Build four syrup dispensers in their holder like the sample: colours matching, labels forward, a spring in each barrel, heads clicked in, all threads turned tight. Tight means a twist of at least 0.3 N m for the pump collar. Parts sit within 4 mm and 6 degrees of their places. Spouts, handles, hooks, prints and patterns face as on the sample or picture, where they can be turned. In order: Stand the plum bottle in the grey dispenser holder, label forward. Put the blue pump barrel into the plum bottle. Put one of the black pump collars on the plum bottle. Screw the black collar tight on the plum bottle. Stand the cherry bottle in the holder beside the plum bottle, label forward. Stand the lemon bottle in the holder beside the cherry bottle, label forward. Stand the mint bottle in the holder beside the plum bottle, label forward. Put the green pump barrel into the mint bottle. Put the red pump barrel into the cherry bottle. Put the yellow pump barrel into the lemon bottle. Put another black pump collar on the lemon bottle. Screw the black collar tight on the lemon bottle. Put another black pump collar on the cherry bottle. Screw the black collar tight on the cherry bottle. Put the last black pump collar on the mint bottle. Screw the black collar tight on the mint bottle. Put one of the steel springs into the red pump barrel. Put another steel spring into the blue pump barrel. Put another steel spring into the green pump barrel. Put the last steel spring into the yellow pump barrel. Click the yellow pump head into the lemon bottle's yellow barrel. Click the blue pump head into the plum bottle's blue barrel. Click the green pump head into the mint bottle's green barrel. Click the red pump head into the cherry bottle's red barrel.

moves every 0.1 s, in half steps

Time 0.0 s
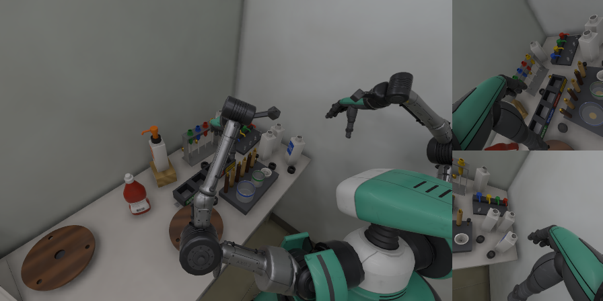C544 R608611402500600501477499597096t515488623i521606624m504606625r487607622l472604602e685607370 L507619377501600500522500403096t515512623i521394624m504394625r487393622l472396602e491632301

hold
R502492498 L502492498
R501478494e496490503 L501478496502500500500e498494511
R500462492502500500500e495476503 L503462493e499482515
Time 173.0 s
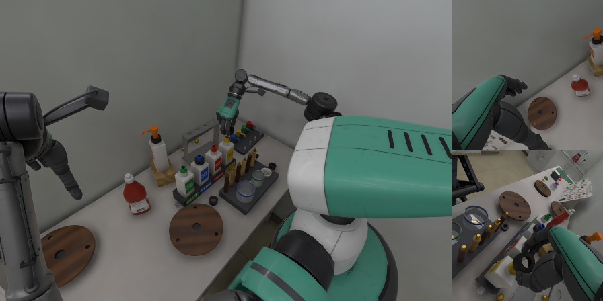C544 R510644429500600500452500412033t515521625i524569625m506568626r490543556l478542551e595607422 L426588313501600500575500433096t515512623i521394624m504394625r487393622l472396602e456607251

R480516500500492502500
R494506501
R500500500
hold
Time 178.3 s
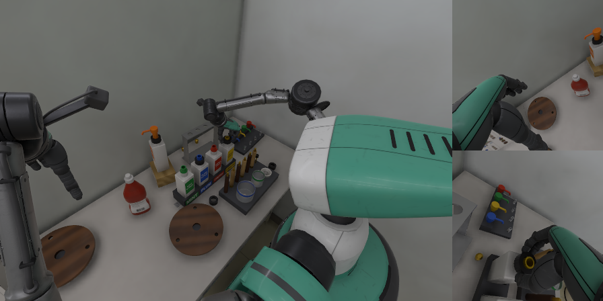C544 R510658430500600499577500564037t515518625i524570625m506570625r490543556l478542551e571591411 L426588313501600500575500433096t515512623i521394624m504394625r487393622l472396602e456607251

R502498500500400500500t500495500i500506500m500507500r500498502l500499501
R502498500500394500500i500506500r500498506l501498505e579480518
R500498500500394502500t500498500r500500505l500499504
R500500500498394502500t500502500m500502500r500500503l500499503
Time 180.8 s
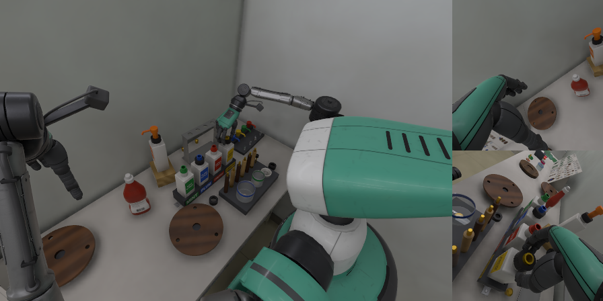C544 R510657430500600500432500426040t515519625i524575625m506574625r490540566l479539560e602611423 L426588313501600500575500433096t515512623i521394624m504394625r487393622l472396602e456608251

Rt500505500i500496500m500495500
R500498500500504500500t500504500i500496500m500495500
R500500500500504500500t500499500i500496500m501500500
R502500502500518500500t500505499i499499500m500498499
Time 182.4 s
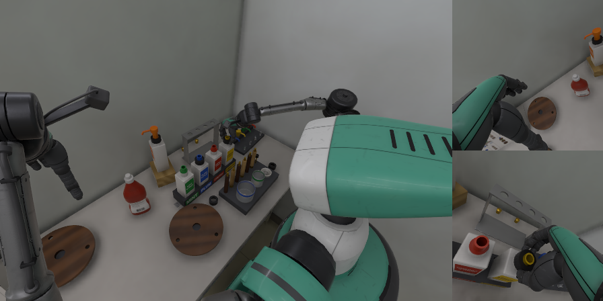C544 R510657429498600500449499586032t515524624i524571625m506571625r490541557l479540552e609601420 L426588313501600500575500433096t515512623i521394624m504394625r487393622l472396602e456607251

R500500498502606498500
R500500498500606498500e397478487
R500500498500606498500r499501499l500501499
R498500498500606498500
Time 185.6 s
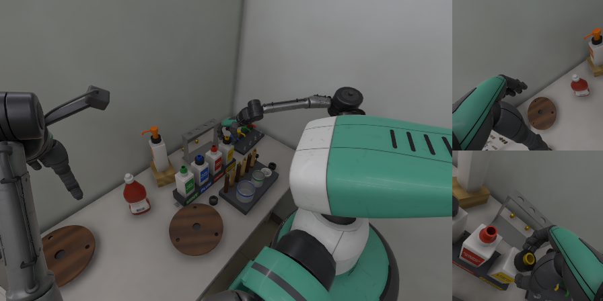C544 R510657429500600501416500555046t515516625i524577626m507578626r490540566l478539560e615600419 L426588313501600500575500433096t515512623i521394624m504394625r487393622l472396602e456607251

R498500502498410502500e523524501
R498500502498412502500
R498500502498410500500e484540511 Le504498497
R500502502498410500500
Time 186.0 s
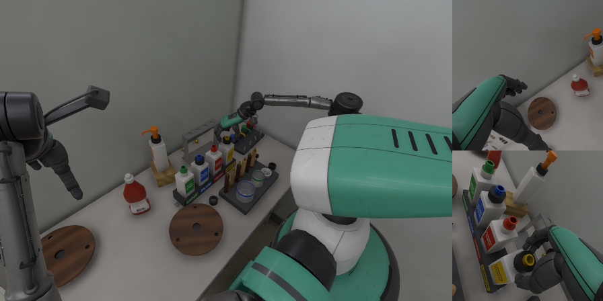C544 R510657429500600501400500492046t515516625i524577626m507578626r490540566l478539560e616606420 L426588313501600500575500433096t515512623i521394624m504394625r487393622l472396602e457607250

R500502502498418500500
R498494500498436502500
R500498498500464500500
hold
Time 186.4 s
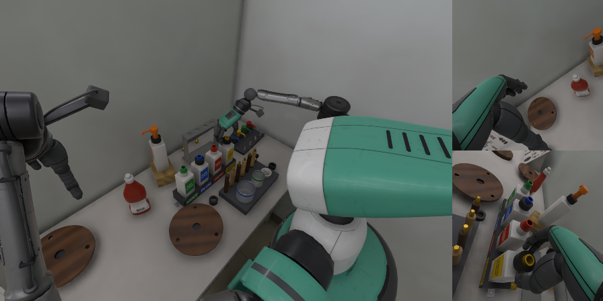C544 R510657430499600500413499450046t515516625i524577626m507578626r490540566l478539560e609610422 L426588314501600500575500433096t515512623i521394624m504394625r487393622l472396602e456607250

hold
hold
Rt500504500i500496500m500496500
R500500500500502500500t500505500i500495500m500494500
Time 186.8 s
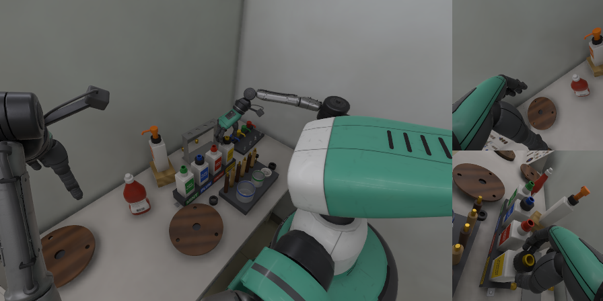C544 R510657430499600501414500448044t515517625i524577626m507577626r490540566l478539560e609610422 L426588313501600500575500433096t515512623i521394624m504394625r487393622l472396602e457607250

R500500498500504500500t500505500i500494500
R502500500500504500500t500505500i500494500m500494500
R502500500500504500500t500501500i500494500m500494500
R500500500500508500500i500499500m500499500
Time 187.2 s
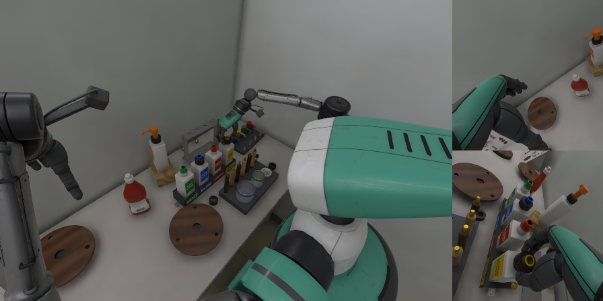C544 R510657430499600501413499451035t515520625i524570626m507570626r490540566l478539560e610610422 L426588313501600500575500433096t515512623i521394624m504394625r487393622l472396602e457607250

R500500500500526500500t501507498i499497499m500497498r500500499l501500499
R502500500500548500500t502515497i499495499m499495498r500500497l501500497
R502500500500570500500t502518496i499493498m499493497e537484492
R502500500500584500500t502516497i499492498r500500497l501500497 Le499502504
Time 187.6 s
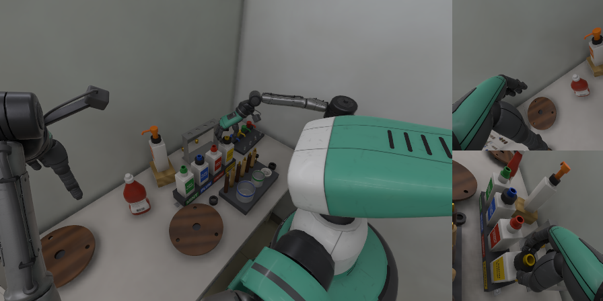C544 R510658430500600501402500481032t514523624i524570626m506571625r490540564l479539557e615609421 L426588314501600500575500433096t515512623i521394624m504394625r487393622l472396602e457607250

R500498500500588500500i499491498m500491498r500500497l501501497
R500500498500590500500
R498500500500592498500r500500497l500500498
R500500500500600498500m500492497r500501497l500500498
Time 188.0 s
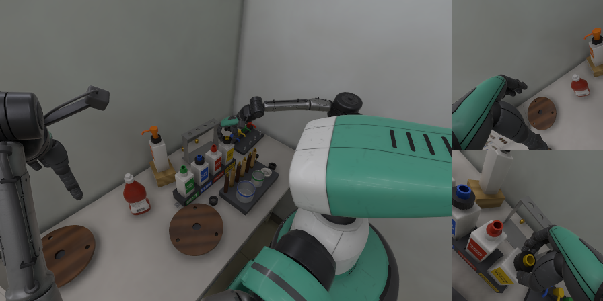C544 R510658430500600500414500552032t514523624i524569625m506570626r490540560l479540554e617605420 L426588313501600500575500433096t515512623i521394624m504394625r487393622l472396602e456607251

R500500500502606500500
R500500500502608500500e420466500
R500500500500610498500t503516496r500501498l500501499
R500500500500610498500e398470490
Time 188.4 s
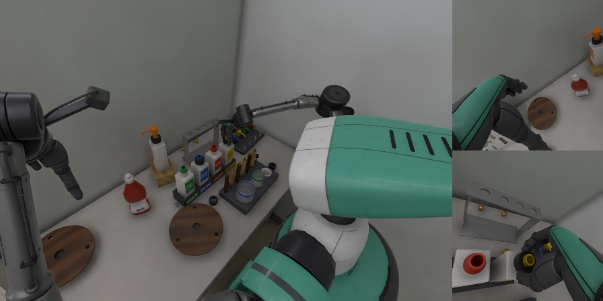C544 R510658430499600500476500597032t514522624i524569625m506570625r490541557l479540552e603599420 L426588313501600500575500433096t515512623i521394624m504394625r487393622l472396602e456607251

R500500500502610498500
R500500500501610496500r499501499l500501499e396490481
R500500500499608496500e403498477
R502500498500608498500e410488468
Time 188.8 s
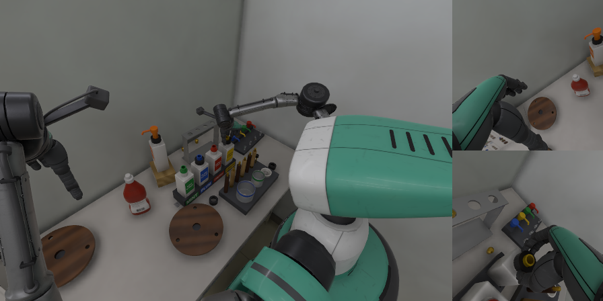C544 R510658430500600500552500585032t514522624i524569625m506570625r490542556l478542551e582596417 L426588313501600500575500433096t515512623i521394624m504394625r487393622l472396602e456607251

R502500498500608498500e421480461
R502498500500608498500e427488462
R500498500500604498500e438502468
R502500500500590500500
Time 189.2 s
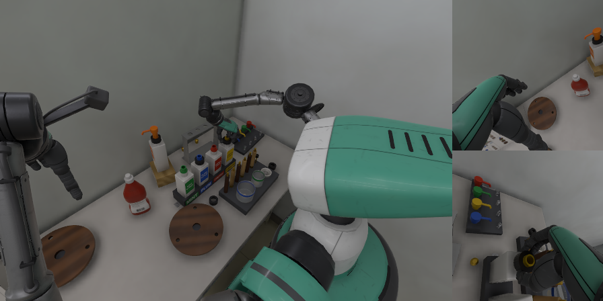C544 R510658430500600499597500525032t514522624i524569625m506570625r490542556l478542551e567594410 L426588313501600500575500433096t515512623i521394624m504394625r487393622l472396602e456607251

R502498500500568500500e470510486
R502498500500536500500
hold
hold
hold
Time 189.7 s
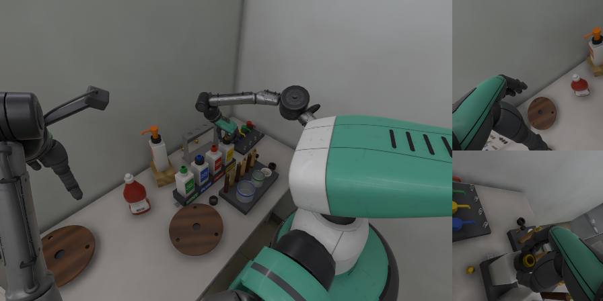C544 R510658430500600499600500502032t514522624i524569625m506570625r490542556l478542551e563596408 L426588313501600500575500433096t515512623i521394624m504394625r487393622l472396602e456607251

hold
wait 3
R502498500500496500500t502511498i499495499m500495499r500501500
R502498500500490500500t500503500i500499500m500499500r500501500
R502498500500466500500t500499500i500501500m500501500r500499500
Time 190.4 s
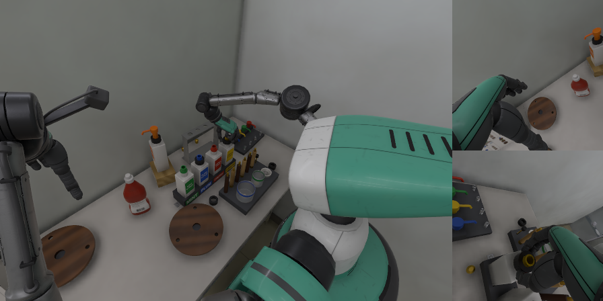C544 R510658430500600499600500505033t515522624i524569626m506570626r490542556l478542551e563595408 L426588313501600500575500433096t515512623i521394624m504394625r487393622l472396602e456607251

R500498500500442500500t500499500i500501500m500501500r500499500e518474500
R502498500500418500500t500498500i500502500m500502500
R502498500500402500500t499498500i500503500m500502500
R502498500500394500500t499495500i500507500m500506500r500499502l500499501e564466515
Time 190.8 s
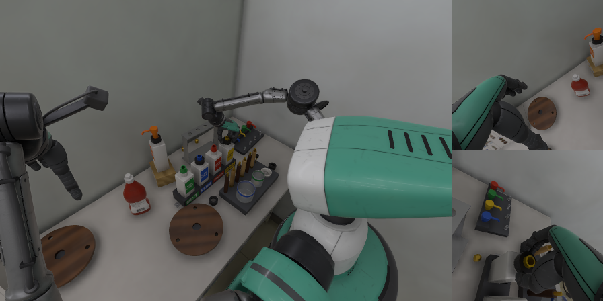C544 R510658430500600499581500558038t515519625i524572626m506572626r490541556l478542551e571589410 L426588313501600500575500433096t515512623i521394624m504394625r487393622l472396602e456607251

R502498500500394500500t500496500r500498503l501497503
R502500498500394500500t500498500r500499506l501498505
R502500498500392500500e595514534
R500500500498392500500r500499503
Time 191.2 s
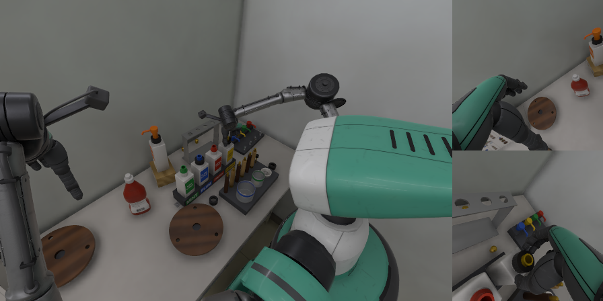C544 R510658430501600500516500599047t514515624i524578626m506578626r490540562l479539556e588587414 L426588313501600500575500433096t515512623i521394624m504394625r487393622l472396602e456607251

R500500500498394502500r500500502l500500502e608542531
R500498500498394502500r500500502
R502500502500394500500r500500502l500500502
R502500502500396500500r500500502
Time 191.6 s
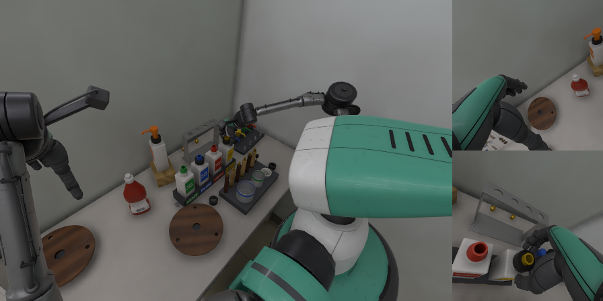C544 R510658430501600500442500581047t514515624i524578626m506578626r490540564l478539558e609596419 L426588313501600500575500433096t515512623i521394624m504394625r487393622l472396602e456607251

R502500502498398502500l501500502e564538501
R500500502496402503500r500501501
R498500502498408500500
R498500502498410500500
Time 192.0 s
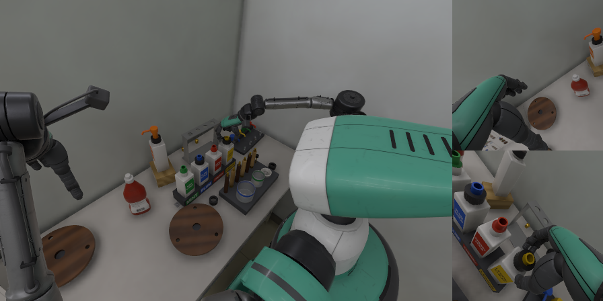C544 R510658430501600501403500522047t514515624i524578626m506578626r490540566l479539560e618603419 L426588313501600500575500433096t515512623i521394624m504394625r487393622l472396602e456607251

R498500502498410500500
R500500502498410500500
R500500500498418500500e457534511
R498500500498434502500
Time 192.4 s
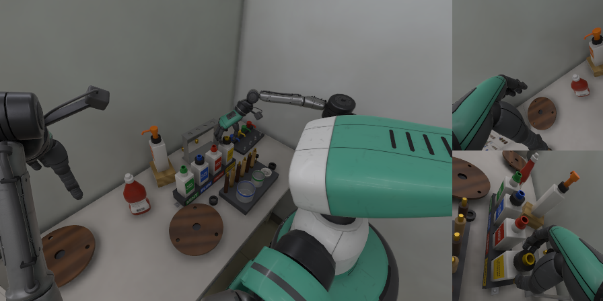C544 R510657430500600501408501460047t514515624i524578626m506578626r490540566l479539560e612609421 L426588314501600500575500433096t515512623i521394624m504394625r487393622l472396602e456607251

R500500500498464502500
R502500500500488500500
hold
R500500500
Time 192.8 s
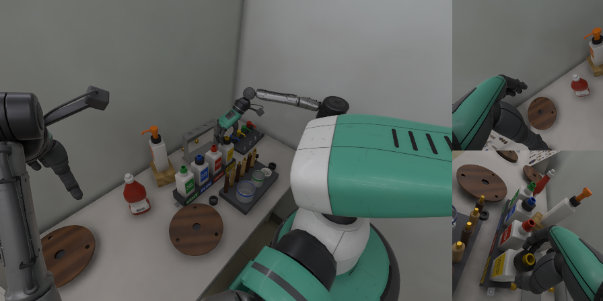C544 R510658430500600500416500446047t514515624i524578626m506578626r490540566l479539560e608610422 L426588313501600500575500433096t515512623i521394624m504394625r487393622l472396602e457607250

R500500500500500500500
Rt501502500i500498500m500498500
Rt501505500i500494500m500494500
R500500500500502500500t500505500
R500500500500504500500t500505500i500494500m500494500
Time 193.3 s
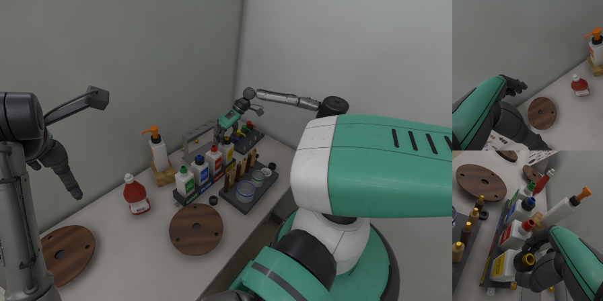C544 R510658430500600500415500447038t515520625i524573626m506573626r490540566l479539560e608610422 L426588313501600500575500433096t515512623i521394624m504394625r487393622l472396602e457607250

R500500500500504500500t500504500i500494500m500494500
R502500500500504500500t500504500i500494500m500500499
R502500500500504500500t500502499i499498499m500498499
R502500500500520500500t501509498i499496498m500495498r500500498l500500499
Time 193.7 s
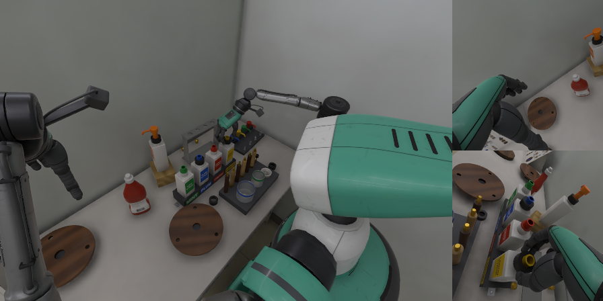C544 R510658430500600500413500450034t515521624i524570626m506571625r490540566l479539560e609610422 L426588313501600500575500433096t515512623i521394624m504394625r487393622l472396602e457607250

R500500500500542500500t501513497i499494498m500493498r500500497l500500497
R502498498500564500500t501512498
R502498498500580500500t502511498r500500497l501500497e539482492
R502500498500588500500t503512498r500500497
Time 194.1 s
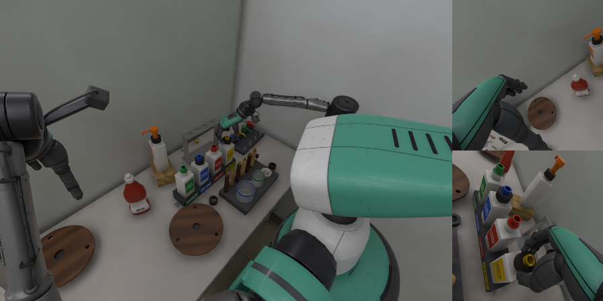C544 R510658430500600500400500497033t514522624i524569625m507570625r490540562l479539556e616608421 L426588313501600500575500433096t515512623i521394624m504394625r487393622l472396602e457607250

R500500498500592500500t503514497i499493499m499493498l501501498
R499500496500592500500t503515497m499492498r500500497l500500498
R500500498500598500500l500500498
R500500498500606498500i498492498r500501497l500500498
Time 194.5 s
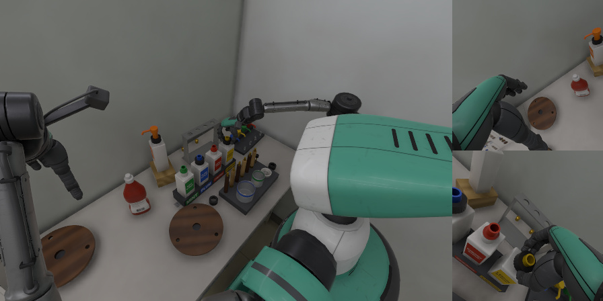C544 R510658429499600500421500561032t515523624i524569626m506570625r490540559l479539554e616605420 L426588313501600500575500433096t515512623i521394624m504394625r487393622l472396602e457607250

R498500498502610498500l500501498
R498500498502610498500
R498500500502610498500i499492498r499501498l500501499e399472494
R498500500500610498500e393470485
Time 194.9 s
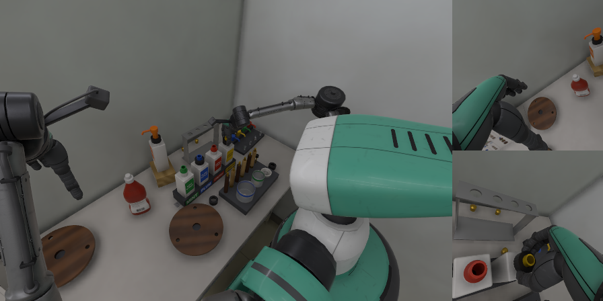C544 R509658429499600500488500599032t515522624i524569625m506570625r490541557l478541552e599600421 L426588313501600500575500433096t515512623i521394624m504394625r487393622l472396602e456607250

R498498498500610498500
R498498498500610498500r500502499l500501499e397492476
R500500498500610498500e401480465
R500500498500610498500e411470457
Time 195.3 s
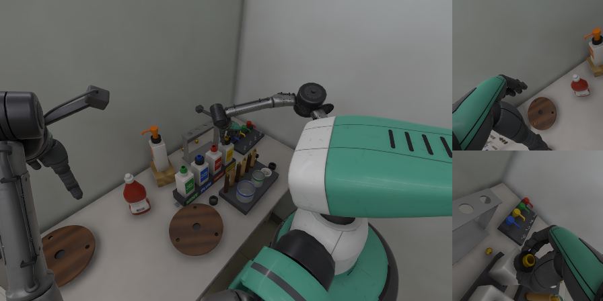C544 R509658430499600501563501578032t514522624i524569625m506570625r490543556l478542551e579596416 L426588314501600500575500433096t515512623i521394624m504394625r487393622l472396602e456607251

R500498498500610498500e418482458
R498498500500608498500e427500464
R498500500498594498500
R500498500498576500500e463512481 Le500498500
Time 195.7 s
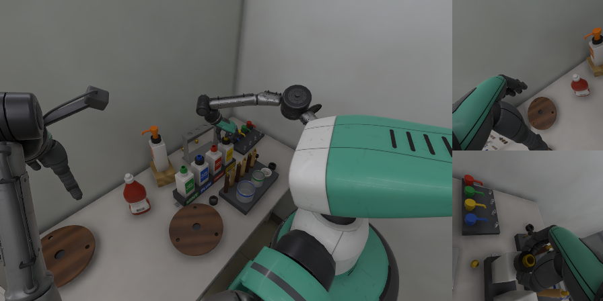C544 R509658430500600501597500523032t514522624i524569625m506570625r490543556l478542551e565596409 L426588313501600500575500433096t515512623i521394624m504394625r487393622l472396602e456607251

R502498500500546500500
R500498498
hold
R500498498500500500500
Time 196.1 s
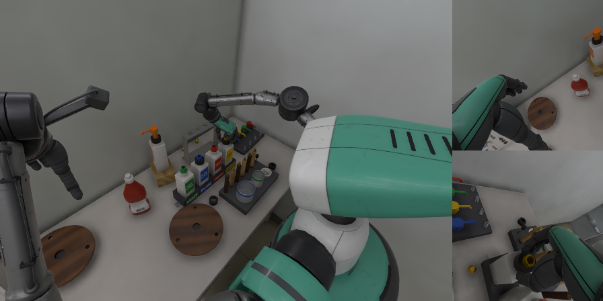C544 R509658430500600500600500503032t514522624i524569625m506570625r490543556l478542551e562596408 L426588313501600500575500433096t515512623i521394624m504394625r487393622l472396602e456607251

hold
hold
R500498500500496500500t502512497i499494498m500494498
R500498500500488500500t501505499i500498499m500498499
R502498500500466500500t500499500i500501500m500501500
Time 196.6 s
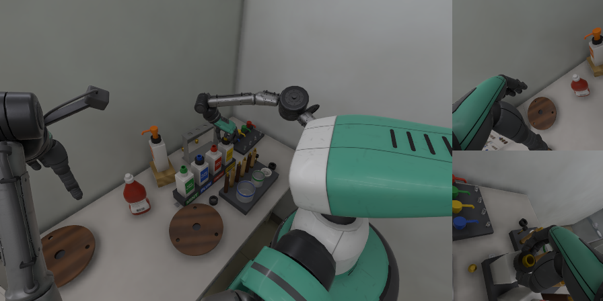C544 R509659430500600500600500509033t515522624i524570625m506570625r490543556l478542551e562596408 L426588313501600500575500433096t515512623i521394624m504394625r487393622l472396602e456607251

R502498500500440502500e526472505
R502500500498416502500t499498500i500501500m500502500
R502500500498400500500t499498500i500502500m500502500e551460510
R500498500500392500500t500495500i500506500m500505500r500499501l500500501
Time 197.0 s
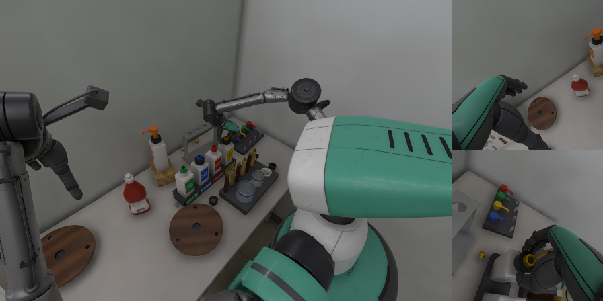C544 R509658430499600500574501567038t515519624i524572625m506573625r490543556l478542551e570589409 L426588314501600500575500433096t515512623i521394624m504394625r487393622l472396602e456607251

R502498500500390500500t500496500m500505500r500498504l500498504
R502502498500390500500l500499503
R500500500500390500500m501502500r500499506l501498505e595514534
R500500500500390500500l501500503
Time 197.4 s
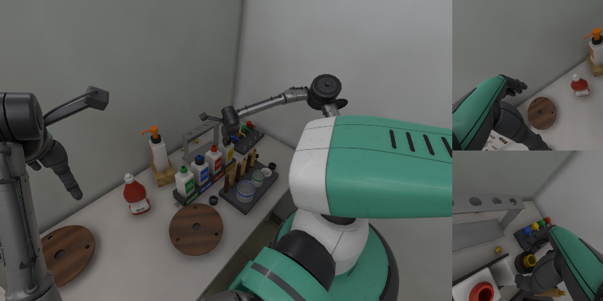C544 R509658430500600500502500600046t515516624i524577625m506578625r490541561l478540556e588587415 L426588313501600500575500433096t515512623i521394624m504394625r487393622l472396602e456607251

R502500500500392500500r500500504l500500503e606544531
R502500500498392502500r500500502l500500502
R502502500498392502500r500500502
R500500500500396502500l501500501
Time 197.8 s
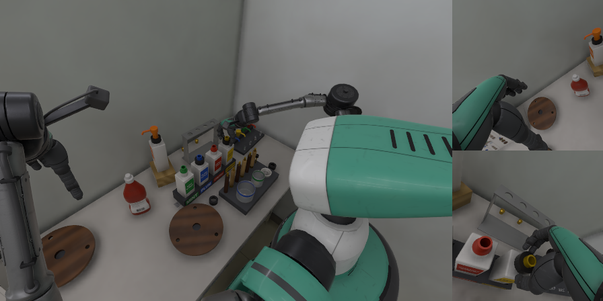C544 R509658429500600500430500572047t515516624i524577625m507578625r490541565l478540558e609597419 L426588313501600500575500433096t515512623i521394624m504394625r487393622l472396602e456607251

R500500502500402500500r500500501l501500501e553532501
R501500504498408500500r500499501
R499500504498410502500
R498500502498412502500l500499501
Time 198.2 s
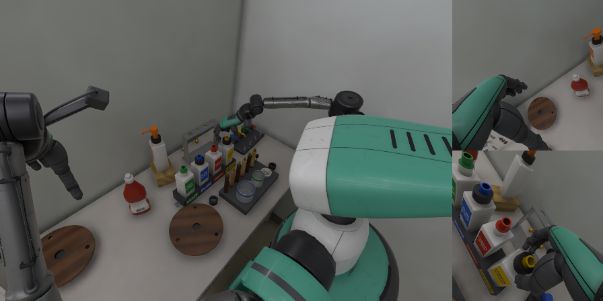C544 R509658430499600501401499512047t515516624i524577625m507578625r490540566l479540559e617603419 L426588313501600500575500433096t515512623i521394624m504394625r487393622l472396602e456607251

R498500502498412500500
R500500500498410500500e462554514
R500500500498414500500
R502504502498424500500
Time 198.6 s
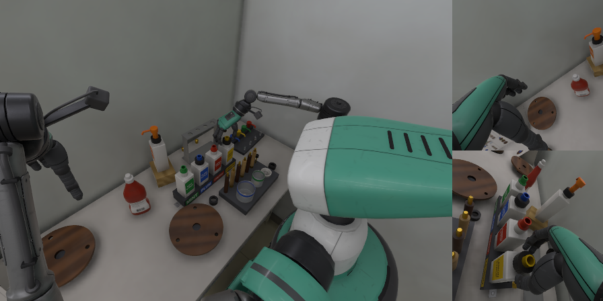C544 R509658430499600500412500452047t515516624i524577625m507578625r490540566l479539560e610612422 L426588314501600500575500433096t515512623i521394624m504394625r487393622l472396602e456608251

R498496500500450502500
R500500498500478500500
R502500498
hold
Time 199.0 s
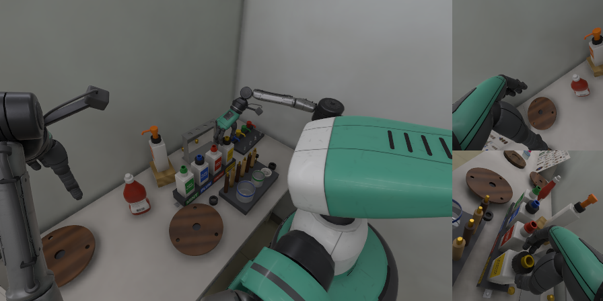C544 R509658430499600500421499438047t515516624i524577625m507578625r490540566l479539560e605613423 L426588313501600500575500433096t515512623i521394624m504394625r487393622l472396602e456608251

hold
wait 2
R500500502
hold
hold
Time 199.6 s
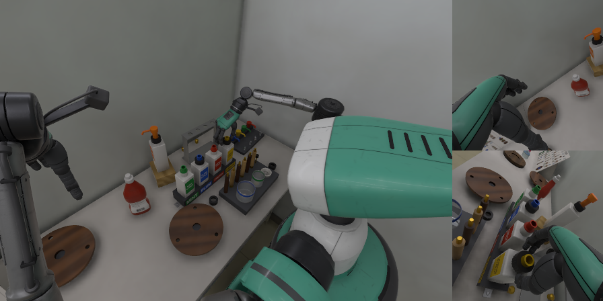C544 R509659430499600500421499438047t515516624i524577625m507578625r490540566l479539560e605613423 L426588313501600500575500433096t515512623i521394624m504394625r487393622l472396602e456608251

hold
R500500498500502500500t500505500i500496500m500495500
R500500498500504500500i500495500
Rt500505500i500495500m500495500
R502500500500504500500t501500500i500495500m500495500
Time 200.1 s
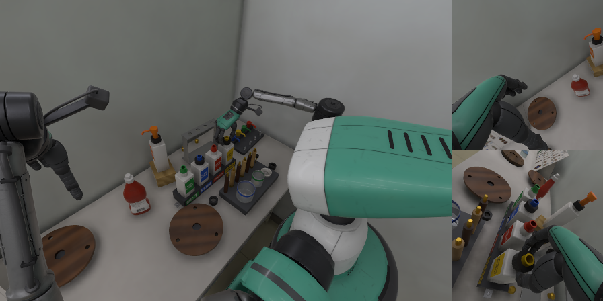C544 R509659430499600500420499440037t515520624i524572625m507572625r490540566l479539560e605613423 L426588313501600500575500433096t515512623i521394624m504394625r487393622l472396602e456608251

R500500500t500499500i500495500m500495500
R500500500500506500500i500495500m500495500
R500500500500526500500i500499500m500495500
R502500502500552500500i500501500m500495500e542486493
